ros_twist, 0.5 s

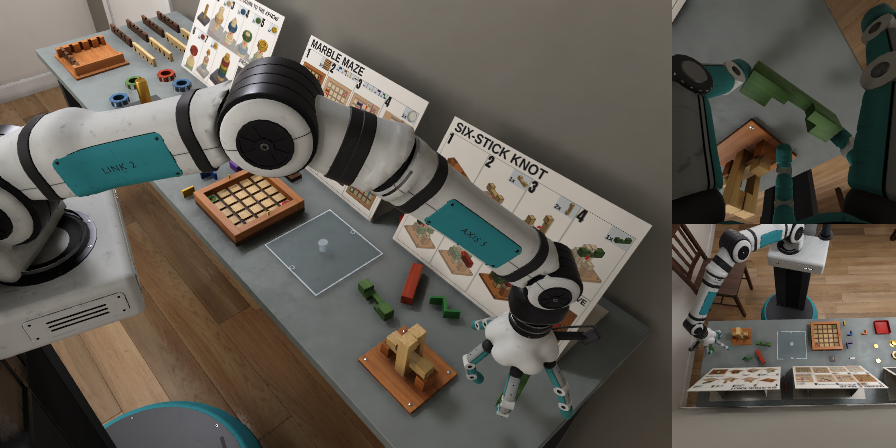R 655 -334 86, 1 0 -100, -99 -17 -1, 88, tips 0 -57 146, 94 -30 143, 32 45 147, -25 35 146, -99 -32 141. Base. Camera 210 -630 862, 31 66 -69, 91 -42 0

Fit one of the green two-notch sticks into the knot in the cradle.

twist: {linear: {x: -0.108, y: 0.124, z: 0.111}, angular: {x: -0.02, y: -0.02, z: -0.26}}
gripper: {position: 0.073}
thumb: {thumb_x: 0.000, thumb_y: 0.000, thumb_z: 0.000}
index: {index_x: -0.004, index_y: 0.002, index_z: 0.001}
middle: {middle_x: 0.000, middle_y: 0.000, middle_z: 0.000}
ring: {ring_x: 0.000, ring_y: 0.000, ring_z: 0.000}
little: {little_x: 0.000, little_y: 0.000, little_z: 0.000}
cmd_vel: {linear: {x: 0.000, y: 0.000}, angular: {z: 0.000}}
